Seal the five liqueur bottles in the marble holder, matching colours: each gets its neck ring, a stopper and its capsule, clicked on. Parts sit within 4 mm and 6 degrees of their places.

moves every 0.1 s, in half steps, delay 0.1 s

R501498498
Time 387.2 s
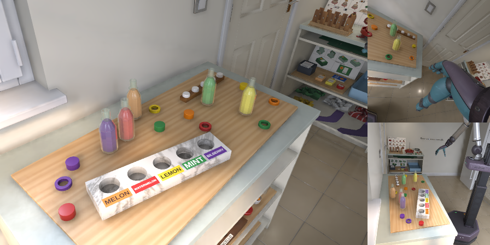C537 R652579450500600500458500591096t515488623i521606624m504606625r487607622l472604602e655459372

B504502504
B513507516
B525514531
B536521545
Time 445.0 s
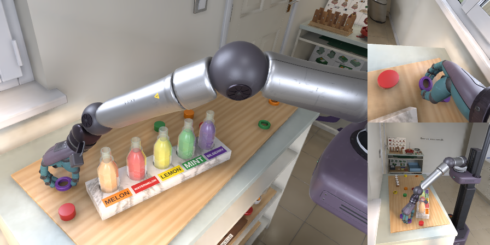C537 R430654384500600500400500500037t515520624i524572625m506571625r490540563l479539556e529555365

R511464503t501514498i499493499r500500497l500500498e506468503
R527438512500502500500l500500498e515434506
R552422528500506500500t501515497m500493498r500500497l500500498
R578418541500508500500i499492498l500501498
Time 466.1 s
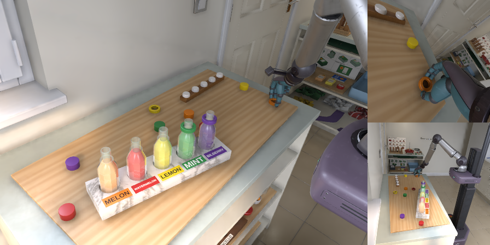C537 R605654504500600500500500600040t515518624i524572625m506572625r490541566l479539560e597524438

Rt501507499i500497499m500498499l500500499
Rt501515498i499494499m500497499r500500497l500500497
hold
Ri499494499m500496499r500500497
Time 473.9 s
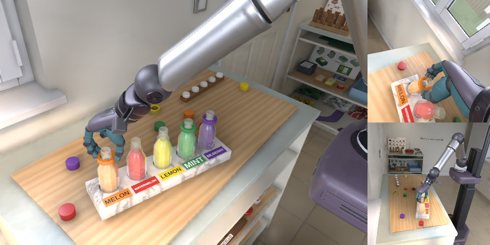C537 R463622379500600500404500526038t515519624i524572625m506570625r490543556l478542551e553508365

R503468501t500496500i500505500m500505500
R503450505t500487500i500514500m500516500r500498503l500499503
R506442527500502500500t500490500i500512500m501513500r500497504
R512448553500506500500i500508500r500498506l501498506
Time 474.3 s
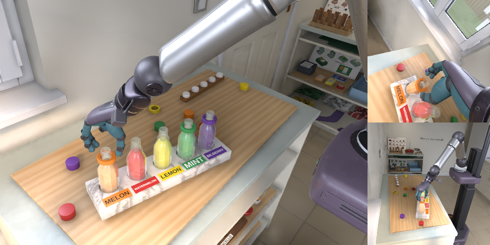C537 R463615380500600500404500527060t515509625i524584626m506583625r490541559l478541553e556505367

R515466588500510500500t500499500
R520488613500512500500l500500503
R525508626500514500500r500500502l500500502
R527522629500516500500r500500502l500500502
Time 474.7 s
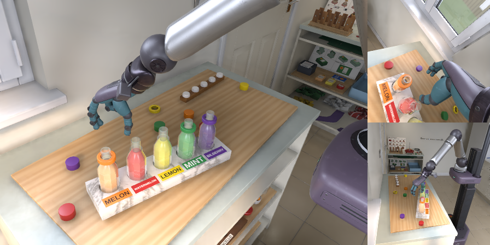C537 R466612398500600500406500533064t515507624i524586625m506586625r490540563l478540557e559503376

R529532628500516500500r500500502l501499502
R531536627500516500500r500500502
R532540629500516500500
R534542628500516500500
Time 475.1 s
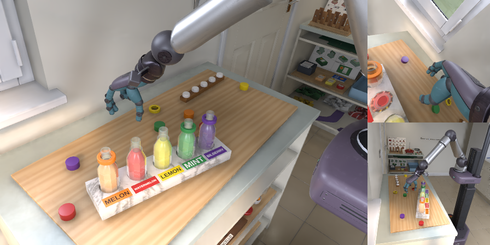C537 R470618420500600500409500542064t515508625i524586625m506586625r490540565l479539559e558507388

R533544626500516500500
R532542625501516502500
R532544625501516502500
R532544625501516502500
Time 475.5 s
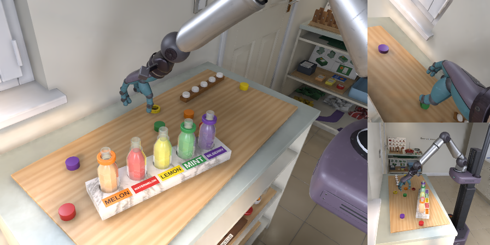C537 R475626441500600500414500550064t515508625i524586625m506586625r490540566l479539560e558513401

R533546626500518500500
R533548626500518500500
R532552622500516500500
R531556616501514502500
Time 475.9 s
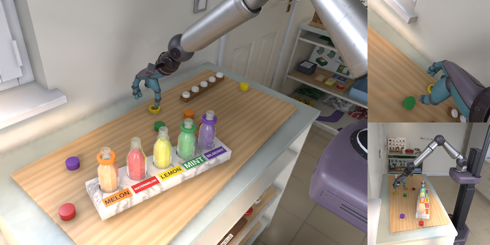C537 R481634463500600499419501559064t515508625i524586625m506586625r490540566l479539560e559522414

R527562600501512502500
R521566578501510502500
R513558548
R508546523500504500500
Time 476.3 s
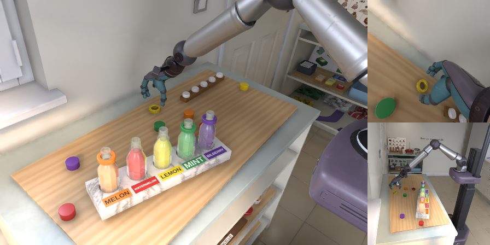C537 R484646478500600499423500564064t515508625i524586625m506586625r490540566l479539560e560534423

R504526507
hold
hold
hold
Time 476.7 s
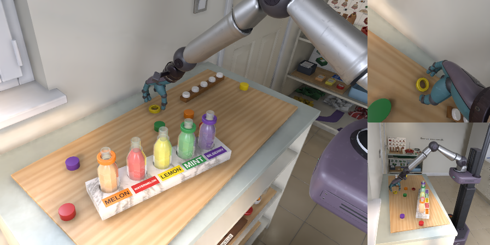C537 R484649479500600499423501564064t515508625i524586625m506586625r490540566l479539560e559536424

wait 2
R502506499t500504500i500495500m500495500
R502512499
R502520499t500504500i500495500m500495500
R500522500t500504500i500495500m500495500
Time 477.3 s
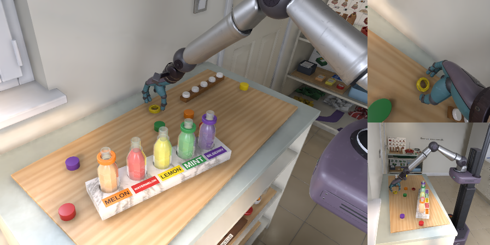C537 R484651478500600499423501564056t515511625i524582625m506581625r490540566l479539560e558538424

R502520499t500504500i500495500m500495500
R503514501t500504500i500495500m500495500
R503506501t500504500i500495500m500495500
R503502501t500504500i500495500m500495500
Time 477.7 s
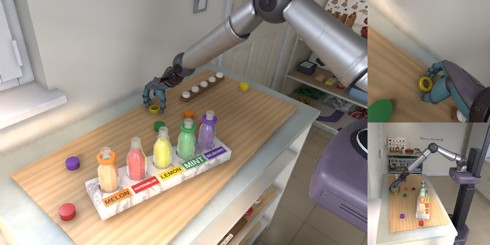C537 R484654479500600499423501564046t515515625i524576626m506576625r490540566l479539560e557540425

Rt500504500i500495500m500495500
Rt500505500i500495500m500495500
Rt501500500i500494500m500501500
Rt501507499i500497499m500498499
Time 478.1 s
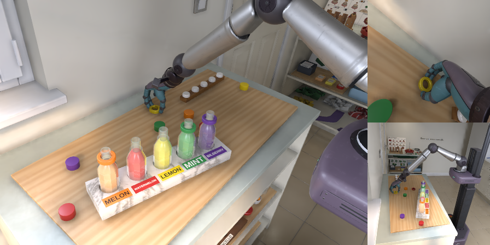C537 R484654479500600499423500564039t515517625i524571626m506571626r490540566l479539560e557540425

Rt501514497i499495498m500495498r500500497l500500498
Rt501518497i499494498m500493498l501500497
Rt501513498i499494499m500494499r500500497
Rt501513498i499493499m500493498r500500497l501501497
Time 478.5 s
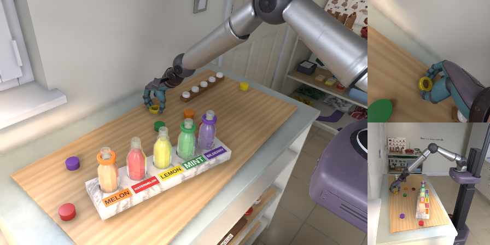C537 R484654479500600499423501564037t515519624i524571625m506571625r490540563l479539557e557540425

R502486496i499492499
R502464492t501514498r500500497l500500498
R506440474501496502500r500501497l500500498
R510422448501492502500t501515497m499493498l500500498
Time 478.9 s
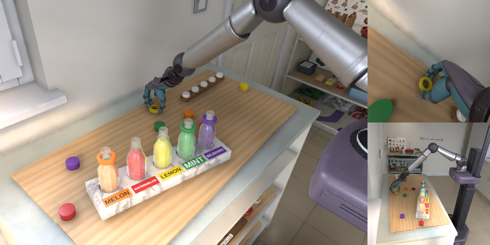C537 R484651478500600500423500564037t515519624i524571626m507571625r490540560l479539555e558536423

R515416420500490500500i499492498r500501497l500501498
R517418401500488500500t501516497m500492498l500501498
R518424389499486498500r500501498
R520428385499484498500t501518497i499491498m500491498l500501499
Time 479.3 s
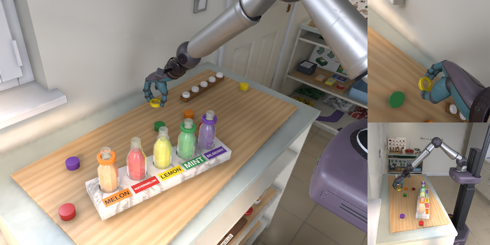C537 R486637464499600500420500559037t515519624i524571625m506571625r490541557l478540552e562520414

R521432382500484500500t501519496r500502499
R523434382500484500500l500501499
R522434380500484500500m500491497
R520436381499484498500
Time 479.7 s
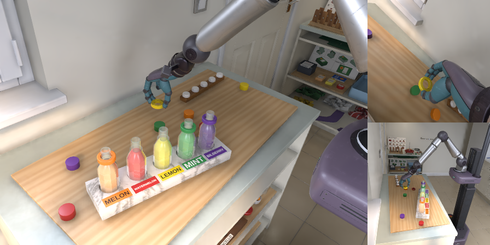C537 R489626444499600500414499552037t515519624i524570625m506571626r490543556l478542551e566506402

R522436380499484498500
R522438380499484498500
R522442380500484500500
R520448381500484500500
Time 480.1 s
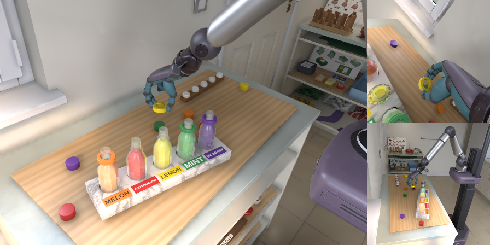C537 R492615423500600500410500543037t515519624i524570625m506571625r490543556l478542551e573496388

R519462391500486500500
R517482405498488501500
R514504432
R510522460499494498500
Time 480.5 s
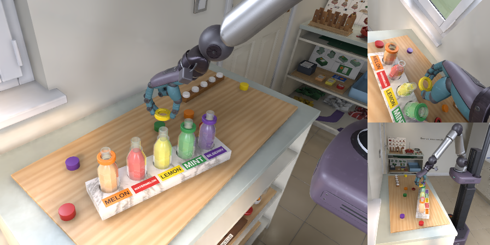C537 R495609405500600501407499536037t515519624i524570625m506571625r490543556l478542551e577492378

R506524483
R502516496500498500500
hold
hold
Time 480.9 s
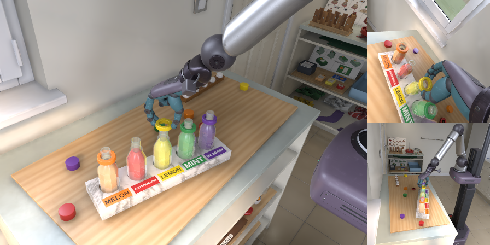C537 R495613402500600500406500534037t515519624i524570625m506571625r490543556l478542551e575493377

hold
R503500498
R502502499
R503506501t503518496i498491498
R503510501
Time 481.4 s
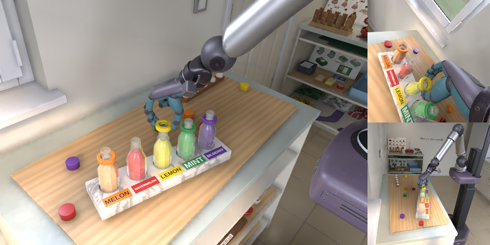C537 R495614402500600500406500534037t515519624i524570625m506571625r490543556l478542551e575493377

R503512501
R503512501
R503512501
R503512501t500518496
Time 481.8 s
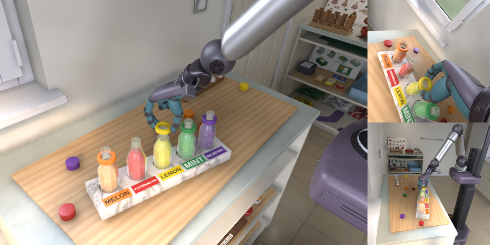C537 R495616402500600500406500534037t516519624i524571625m506570625r490543556l478542551e573494378

R503512501
R503512501
R504514500
R504514500
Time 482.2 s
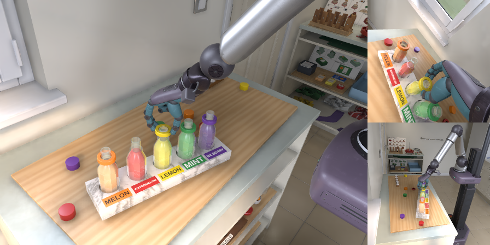C537 R495618402500600500406500534037t515519624i524571625m506570625r490543556l478542551e571495378

R504514500
R503512501
R503512501
R503512501
